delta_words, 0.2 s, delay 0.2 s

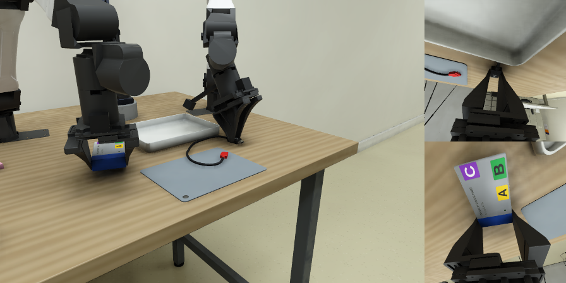R -191 239 547, 2 100 0, 96 -2 27, 60. L 52 249 720, 36 88 -31, 66 -1 75, 19. Camera 263, 0 34 94, 100 -1 0

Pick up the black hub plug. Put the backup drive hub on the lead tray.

R left 13 down 2 near 6 cw 23 close 10 L right 0 close 10
